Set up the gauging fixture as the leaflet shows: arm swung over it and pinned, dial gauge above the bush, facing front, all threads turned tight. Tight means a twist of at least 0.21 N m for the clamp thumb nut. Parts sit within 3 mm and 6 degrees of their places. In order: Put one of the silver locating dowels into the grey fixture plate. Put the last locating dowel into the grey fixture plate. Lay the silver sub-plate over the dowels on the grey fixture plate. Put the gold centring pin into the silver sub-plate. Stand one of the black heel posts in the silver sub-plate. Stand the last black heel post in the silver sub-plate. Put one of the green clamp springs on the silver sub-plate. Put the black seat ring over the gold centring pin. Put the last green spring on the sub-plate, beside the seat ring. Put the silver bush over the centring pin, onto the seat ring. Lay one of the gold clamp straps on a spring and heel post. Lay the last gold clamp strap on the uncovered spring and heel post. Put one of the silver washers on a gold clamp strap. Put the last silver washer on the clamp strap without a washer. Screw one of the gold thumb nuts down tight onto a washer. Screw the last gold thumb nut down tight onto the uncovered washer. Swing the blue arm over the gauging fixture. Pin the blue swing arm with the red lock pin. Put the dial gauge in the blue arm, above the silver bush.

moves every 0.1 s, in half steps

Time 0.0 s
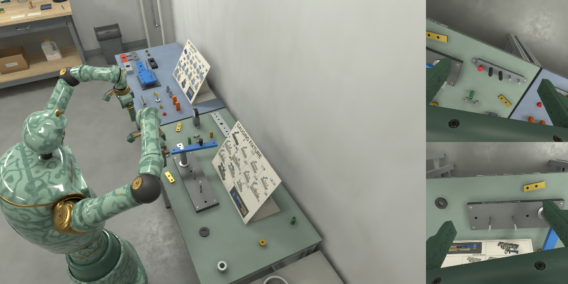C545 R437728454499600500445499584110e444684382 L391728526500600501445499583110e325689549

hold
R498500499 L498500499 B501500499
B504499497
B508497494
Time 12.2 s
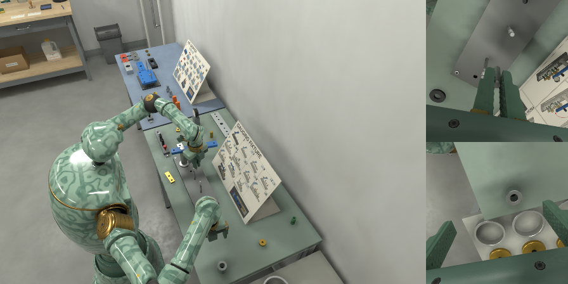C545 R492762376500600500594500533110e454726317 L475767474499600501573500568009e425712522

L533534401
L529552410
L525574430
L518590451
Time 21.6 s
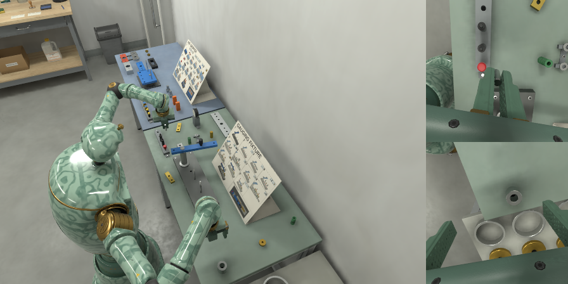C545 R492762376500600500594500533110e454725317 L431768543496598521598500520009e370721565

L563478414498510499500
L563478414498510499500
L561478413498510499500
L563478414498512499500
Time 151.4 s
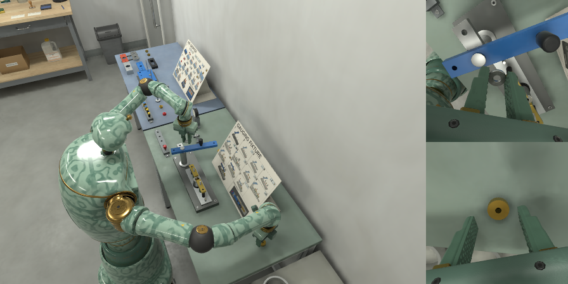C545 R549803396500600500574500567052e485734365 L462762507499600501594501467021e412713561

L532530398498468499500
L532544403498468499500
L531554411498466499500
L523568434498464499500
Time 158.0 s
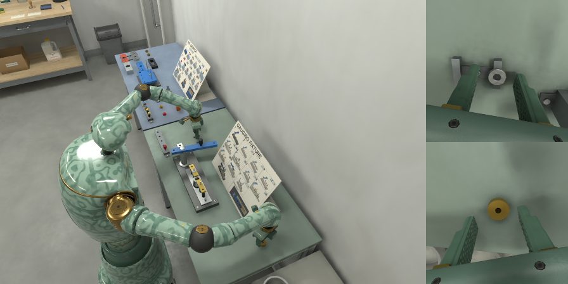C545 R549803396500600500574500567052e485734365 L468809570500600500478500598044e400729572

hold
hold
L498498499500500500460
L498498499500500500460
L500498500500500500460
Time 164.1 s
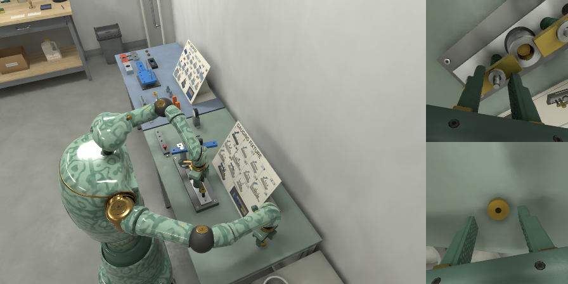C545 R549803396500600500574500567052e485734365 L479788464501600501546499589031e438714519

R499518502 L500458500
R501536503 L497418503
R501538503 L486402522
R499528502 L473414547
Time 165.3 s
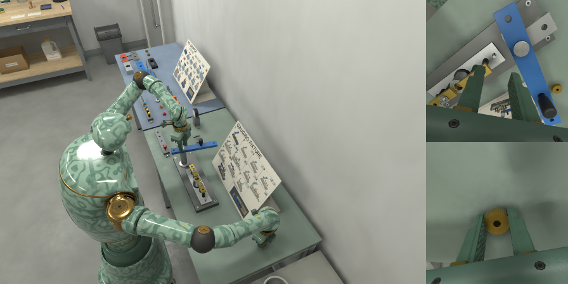C545 R550811396500600500574500567027e486738367 L456763504501600500546500589031e407699557

L441492603
R498498499 L442490601
L440490601
L440492602
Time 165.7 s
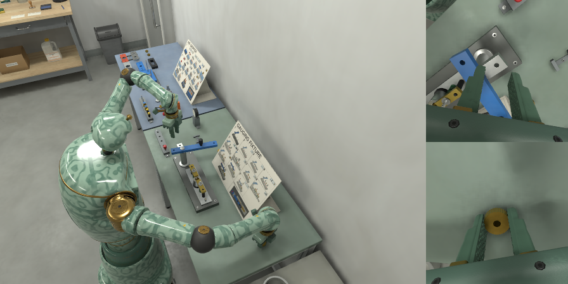C545 R550811396500600500574500567027e486738367 L443762526501600499546500589031e386704571

L440492602
L440492602
L442492601504500502500
L442494601
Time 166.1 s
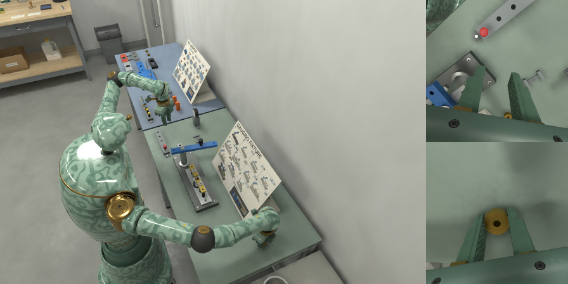C545 R550811396500600500574500567027e486738367 L433760544501600499546500589031e366713578

L444506598
L448516589
L466516557
L487506520
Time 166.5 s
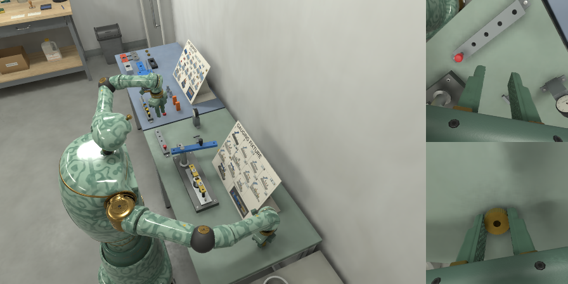C545 R549811396500600500574500567027e486738367 L421762564501600499546500589031e352723579

hold
hold
R497462501500490500500
R496428505500480500500
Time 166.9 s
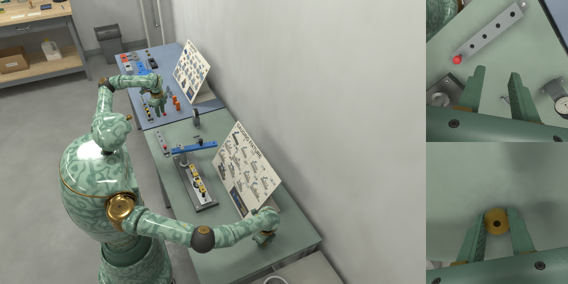C545 R549808396500600500572500569027e485737366 L421762564500600500546500589031e352723579

R479422517500472500500
R459440534500466500500
R441456555500466500500
R426464570500470500500
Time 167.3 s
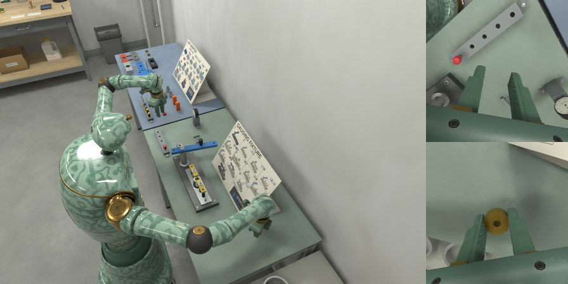C545 R542795403501600500554500584027e483729362 L421762564500600500546500589031e352723579

R419468576500470500500
R416472577501466503500
R417476575501464503500
R418476577501464503500e503474519
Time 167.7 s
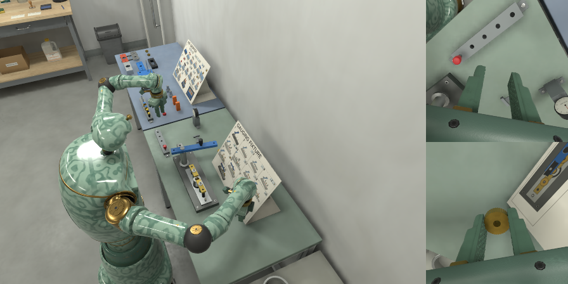C545 R525789419501600500533500594027e482724361 L421762564500600500546500589031e352723579

R417474579499466502500
R416474577500466500500
R416476577502464501500
R418476577501464503500
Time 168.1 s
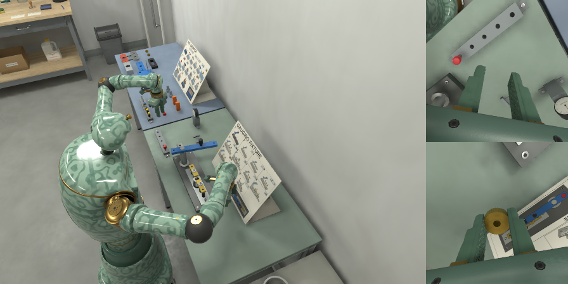C545 R508784436501600500507500600027e484719368 L421762564500600500546500589031e352723579

R418476577501466503500
R418474577500466500500
R416476577500468500500
R419482574502470501500
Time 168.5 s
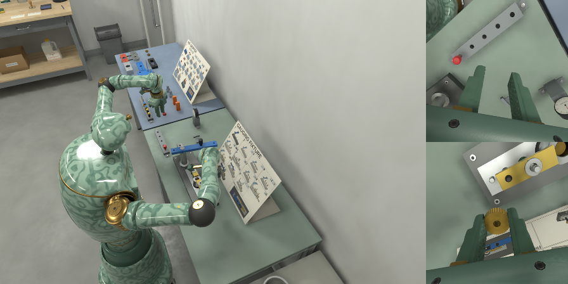C545 R490779452501600499483501598027e486715381 L421762564500600500546500589031e352723579

R433496562502468501500
R451508546502466501500
R474508524501478503500
R490502507
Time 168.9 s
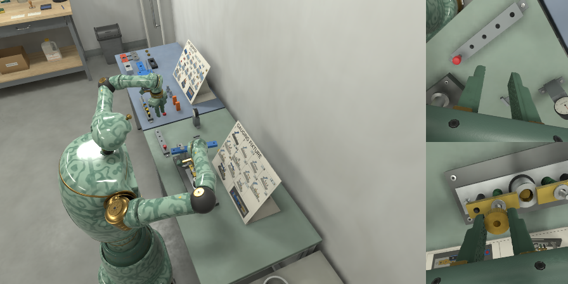C545 R480779463500600500462500593027e486714391 L421762564500600500546500589031e352723579

hold
hold
hold
R500504500
R498508499
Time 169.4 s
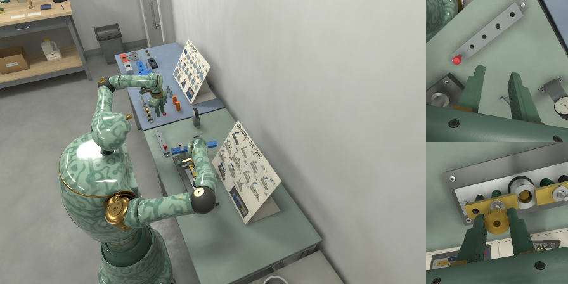C545 R479780463499600500462500593027e486715391 L421762564500600500546500589031e352723579

R498510499
R498508499
R500506500
R500506500
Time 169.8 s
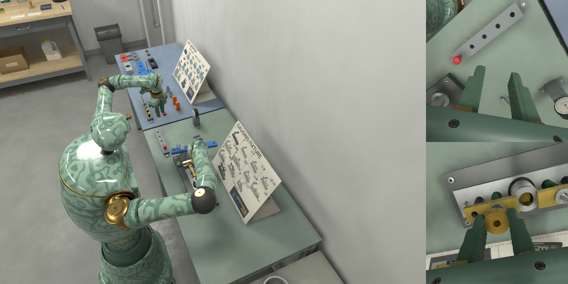C545 R479782463499600500462500593027e487716391 L421762564500600500546500589031e352723579

R500506500
R498508499
R499510497
R499508497
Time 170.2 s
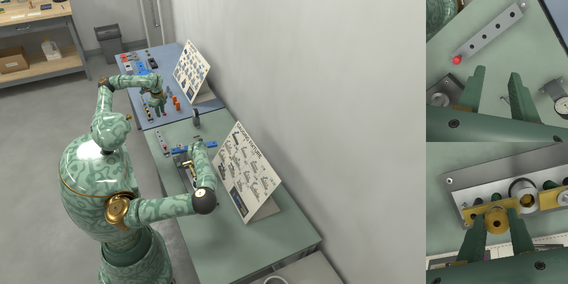C545 R479784463500600500462500593027e487717391 L421762564500600500546500589031e352723579

R498506499
R498504499
R498504499
R498504499
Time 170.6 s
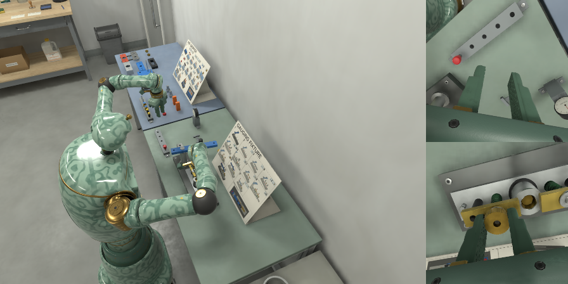C545 R479785463500600500462500593027e487718391 L421762564500600500546500589031e352723579

hold
R498500499
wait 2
R498500499500544500500
R498500499500590500500
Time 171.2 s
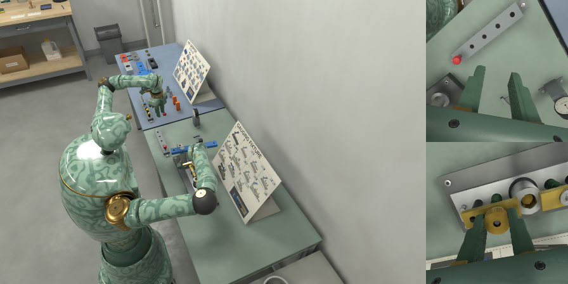C545 R479785463500600500474500596027e487718391 L421762564500600500546500589031e352723579

R498500499500608500500
R498500499500610500500
R498500499500608500500
R500500500500608500500
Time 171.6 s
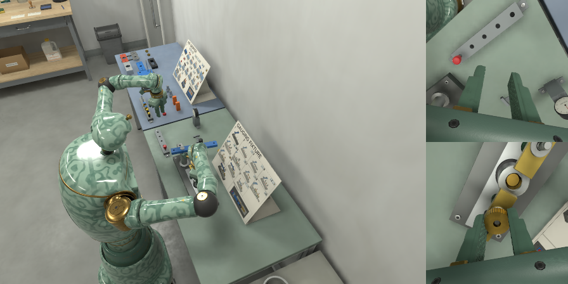C545 R479785463500600500551500586027e488721391 L421762564500600500546500589031e352723579

R500500500500610500500
R500500500500610500500
R500500500500610500500
R500500500500608500500
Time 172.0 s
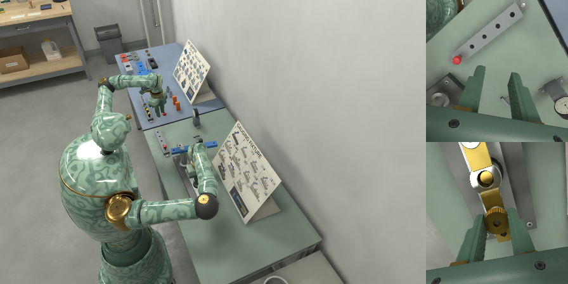C545 R479786463500600500597500522027e489725391 L421762564500600500546500589031e352723579

R500500500500608500500
R500500500500608500500
R500500500500610500500
R500500500500610500500
